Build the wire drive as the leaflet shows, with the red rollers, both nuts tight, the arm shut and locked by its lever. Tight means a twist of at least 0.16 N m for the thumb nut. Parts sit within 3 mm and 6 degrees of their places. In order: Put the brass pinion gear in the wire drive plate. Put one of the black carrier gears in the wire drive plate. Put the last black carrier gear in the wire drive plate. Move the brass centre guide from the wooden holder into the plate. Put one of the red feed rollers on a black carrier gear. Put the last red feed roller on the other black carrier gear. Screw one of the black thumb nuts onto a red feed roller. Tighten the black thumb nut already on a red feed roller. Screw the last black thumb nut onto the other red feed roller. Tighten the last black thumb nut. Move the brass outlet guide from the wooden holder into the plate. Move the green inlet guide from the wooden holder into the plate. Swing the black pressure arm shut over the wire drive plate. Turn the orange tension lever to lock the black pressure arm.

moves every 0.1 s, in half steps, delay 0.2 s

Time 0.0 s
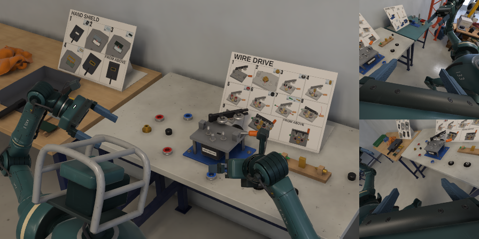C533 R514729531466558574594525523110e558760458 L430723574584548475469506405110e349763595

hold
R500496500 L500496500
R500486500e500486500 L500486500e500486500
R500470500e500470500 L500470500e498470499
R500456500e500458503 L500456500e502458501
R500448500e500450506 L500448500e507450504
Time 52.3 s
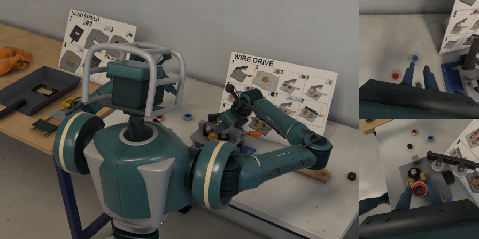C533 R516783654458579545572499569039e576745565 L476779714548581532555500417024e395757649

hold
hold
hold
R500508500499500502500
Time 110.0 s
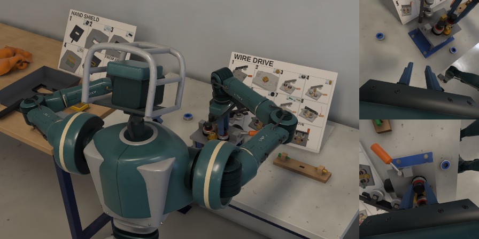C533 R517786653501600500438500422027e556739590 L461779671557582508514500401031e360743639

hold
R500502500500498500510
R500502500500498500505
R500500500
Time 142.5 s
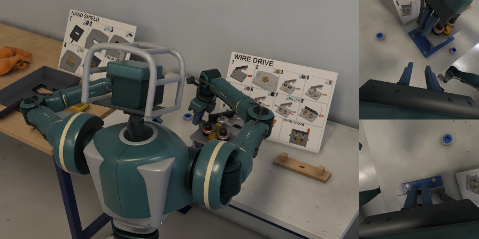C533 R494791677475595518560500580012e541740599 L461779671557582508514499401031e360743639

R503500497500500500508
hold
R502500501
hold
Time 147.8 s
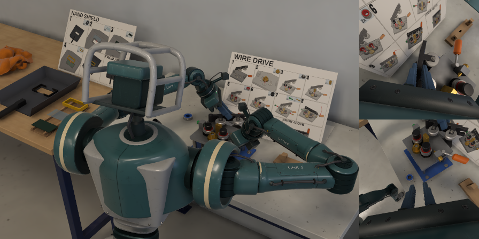C533 R524780620469582548584500555020e586741534 L525788682558582496493500400013e427748649

L490502478502540501500
L489502479502540501500
L487502481502538501500
L488502484502534501500
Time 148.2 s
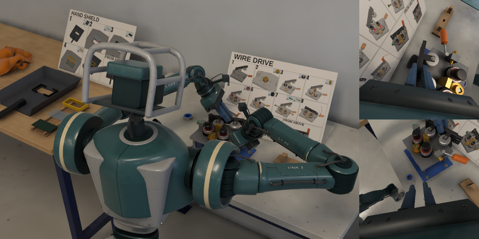C533 R524780620469582548584500555020e586741534 L524788676554581478461500408013e432748647

L488502489502526501500
L491502495502518501500
L494502498502512501500
hold
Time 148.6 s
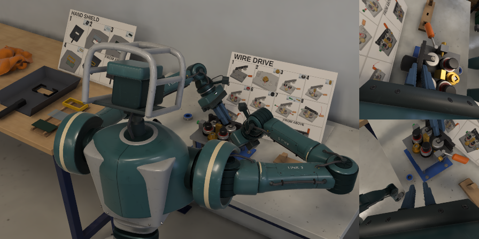C533 R524780620469582548584500555020e586741534 L522788673548581467443500418013e436747646

hold
hold
L497502503503500503510
L497502503503500503506
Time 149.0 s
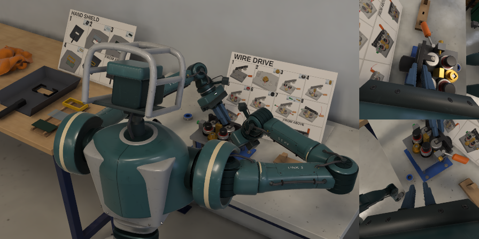C533 R524780620469582548584500555020e586741534 L522788672547581465440500420013e436746646

L500500503502500501500
hold
hold
hold
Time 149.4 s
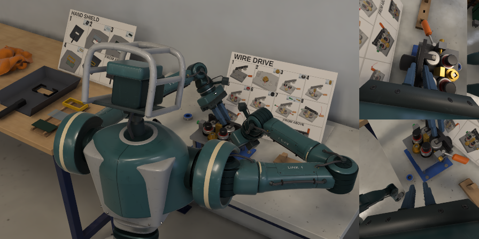C533 R524780620469582548584500555020e586741534 L522788673546582466441500420019e436746646

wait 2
L501476498
L508456494499496502513
L538454472493478505500
L572470449486458509500
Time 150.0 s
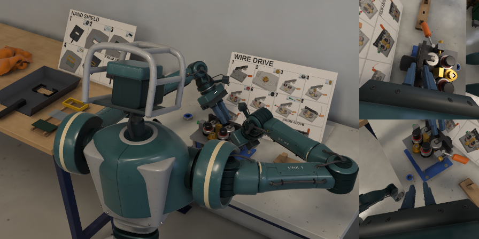C533 R524780620469582548584500555020e586741534 L522783672546582466441500419024e437744646

R500500500 L595486431481446513500
L598498431481444513500
L581510441484452510500
L561514458488464505500
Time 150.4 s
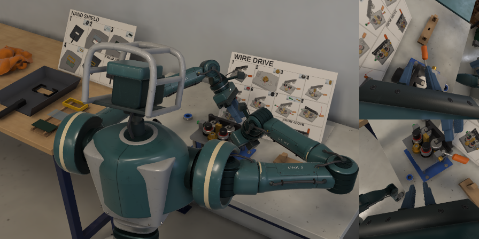C533 R524780620469582548584500555020e586741534 L537780662549582472467488406032e442742644

L533516478492480501500
L512514492
L500510500
hold
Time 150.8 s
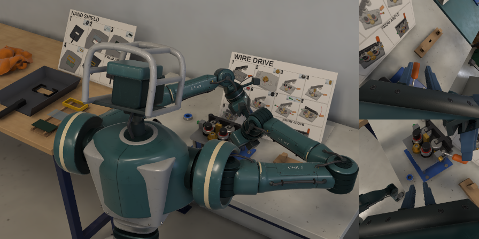C533 R524780620469582548584500555020e586741534 L548783655552582476489479403032e450743639

L500500500
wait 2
L501518498
L501534498500498500500
L501536498
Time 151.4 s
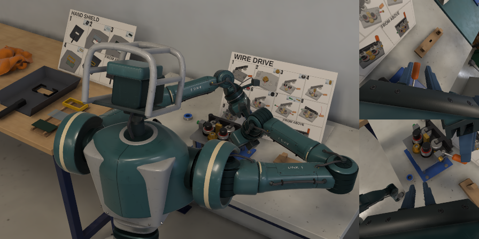C533 R524780620469582548584500555020e586741534 L548783655552582476488479403032e450744638

L500526500
L500512500
L500506500
hold
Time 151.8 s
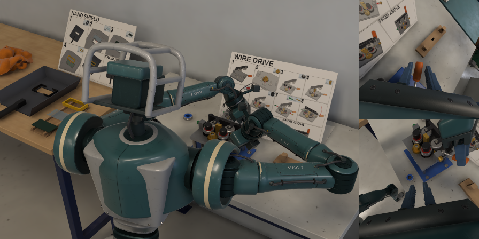C533 R524780620469582548584500555020e586741534 L548790654552582477489479403032e450747638

L500500500500500500484
hold
hold
hold
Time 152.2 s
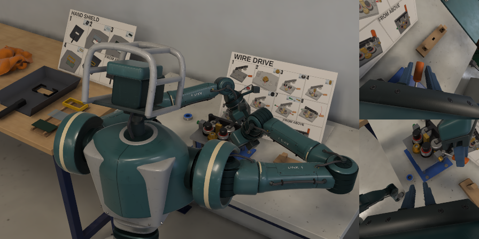C533 R524780620469582548584500555020e586741534 L548790654552582477489479403027e450747638

hold
hold
L500500500500500500494
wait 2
L500500506500490500500
L501500511500480500500
L500500518500468500500
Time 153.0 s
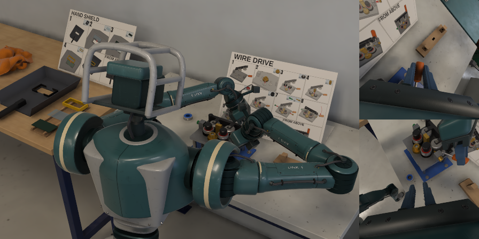C533 R524780620469582548584500555020e586741534 L548790654552582477489480403019e450747638

L499500523500458500500
L496500526500452500500
L493500526500452500500
L492500525500452500500
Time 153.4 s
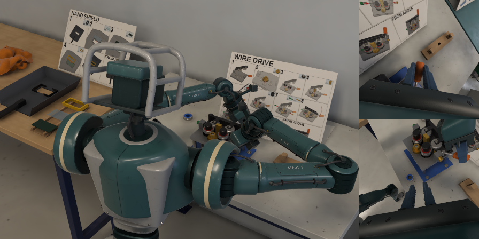C533 R524780620469582548584500555020e586741534 L548790659556582491514480403019e445747641

L489500525500452500500
L486500522498452499500
L484500521498452499500
L483500520498452499500
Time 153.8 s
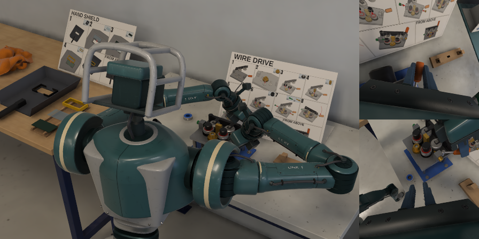C533 R524780620469582548584500555020e586741534 L547790664556582510545480413019e442745643

L480500517500454500500
L481500513500460500500
L484500510499468502500
L489500504499478502500
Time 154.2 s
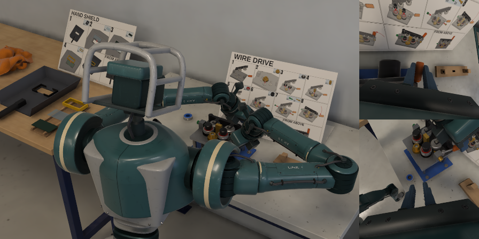C533 R524780620469582548584500555020e586741534 L544790669551582526568480430019e441744644

L492500501499486502500
hold
hold
hold
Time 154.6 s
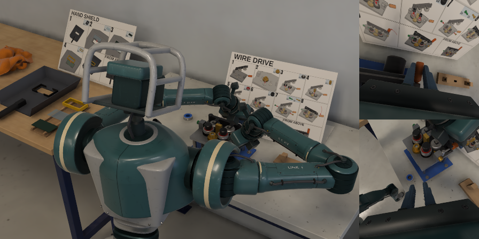C533 R524780620469582548584500555020e586741534 L542790671546582535579480443019e441743644

L498500496499500502510
hold
hold
L500500500500500500500
hold
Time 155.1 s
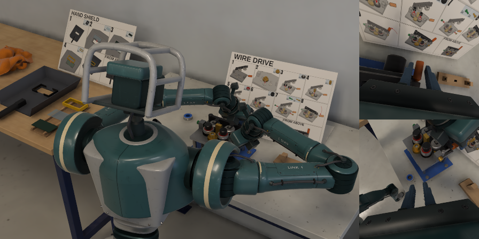C533 R524780620469582548584500555020e586741534 L541790670546582534580480443029e441743644

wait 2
L494482500502504501530
L484464500503508503500
L460444500506518505500
L436436500511530509500
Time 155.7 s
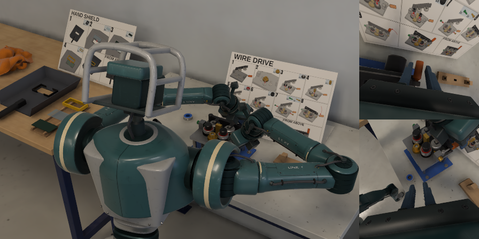C533 R524780620469582548584500555020e586741534 L540786670546582534578481440040e440741645

L419424501515538510500
L415422500515540510500
L423428499513536509500
L439440500512530508500
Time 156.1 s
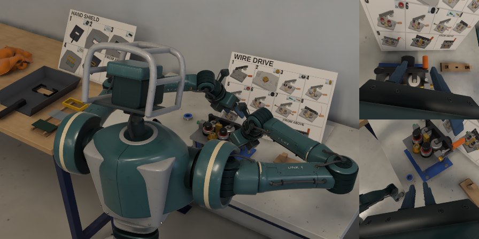C533 R524780620469582548584500555020e586741534 L525772670548582530562492422059e424733652

L455458500509522505500
L470472501506516502500
L483486501
L494494500502502501500
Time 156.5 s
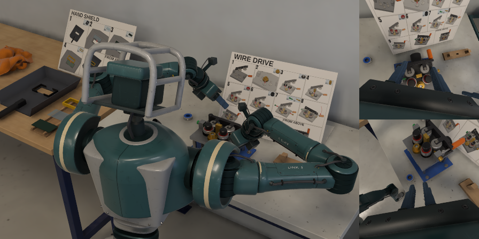C533 R524780620469582548584500555020e586741534 L516763669550582528549499413059e415729653

L500500500
hold
hold
hold
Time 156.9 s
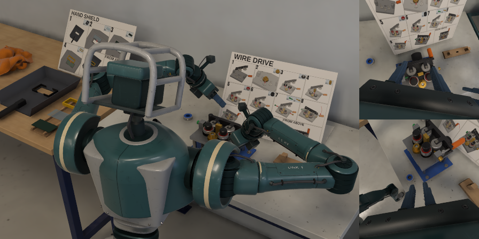C533 R524780620469582548584500555020e586741534 L514761669550582527547500412059e412728653

hold
hold
hold
hold
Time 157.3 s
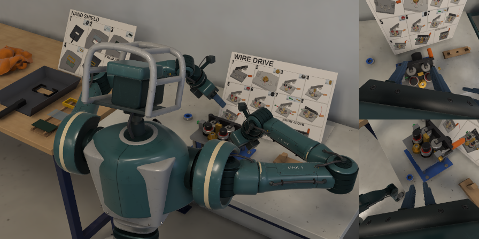C533 R524780620469582548584500555020e586741534 L514761669550582528548500412059e412728653

hold
hold
hold
hold
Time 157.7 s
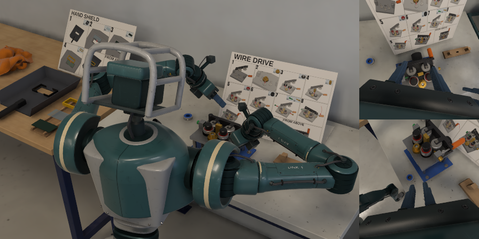C533 R524780620469582548584500555020e586741534 L514761669550582527548500412059e412728653

done
